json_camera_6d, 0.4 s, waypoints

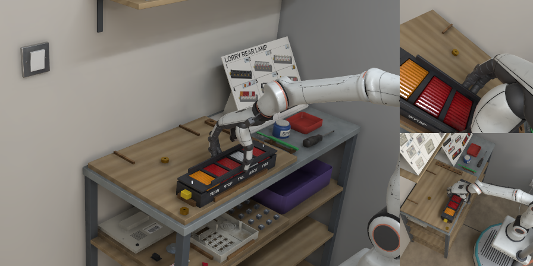R 94 78 1823, -6 88 47, -74 -36 57, 91, tips 21 10 177, 34 122 178, 9 122 178, -14 61 79, -31 59 72. Camera 969, 7 -89 -45
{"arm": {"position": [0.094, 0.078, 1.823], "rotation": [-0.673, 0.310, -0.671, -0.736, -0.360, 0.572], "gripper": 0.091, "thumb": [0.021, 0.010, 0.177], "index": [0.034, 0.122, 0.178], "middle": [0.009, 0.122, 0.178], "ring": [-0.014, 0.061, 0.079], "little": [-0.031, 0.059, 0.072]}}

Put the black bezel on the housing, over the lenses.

{"arm": {"position": [0.093, 0.083, 1.826], "rotation": [-0.674, 0.310, -0.671, -0.736, -0.360, 0.573], "gripper": 0.077, "thumb": [0.022, 0.022, 0.177], "index": [0.033, 0.116, 0.178], "middle": [0.009, 0.115, 0.177], "ring": [-0.014, 0.061, 0.079], "little": [-0.030, 0.058, 0.073]}}
